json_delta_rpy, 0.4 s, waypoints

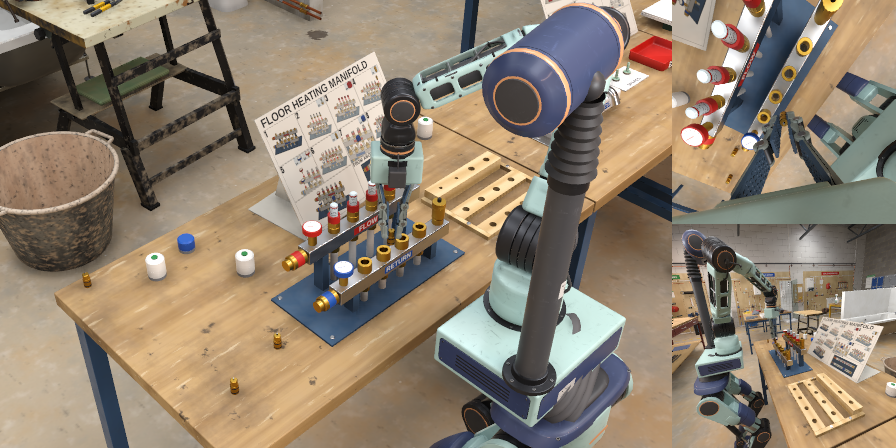R 321 48 191, 0 2 -100, -69 -72 -2, 13. Base. Camera -569 1048 1253, 57 -54 -62, -69 -72 0

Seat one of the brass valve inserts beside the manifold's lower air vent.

{"arm": {"position": {"x": 28.0, "y": -99.5, "z": -9.5}, "rotation": {"roll": -0.6, "pitch": -0.1, "yaw": 0.0}, "grip": 0.00}}
